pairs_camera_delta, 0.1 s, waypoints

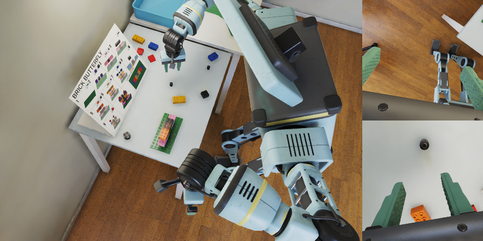R -43 -256 1461, -5 44 89, -98 17 -13, 49. L 25 201 849, -5 44 89, -3 -90 44, 110. Base. Camera 2023, 5 -45 -89

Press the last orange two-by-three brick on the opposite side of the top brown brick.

R: position x=+8 y=-85 z=+76 rotation rx=+0.4 ry=-4.6 rz=-9.9 | L: position x=+0 y=+0 z=+1 rotation rx=-0.1 ry=-0.1 rz=+0.1 | base forward=+0 left=+0 turn_left=+0.0
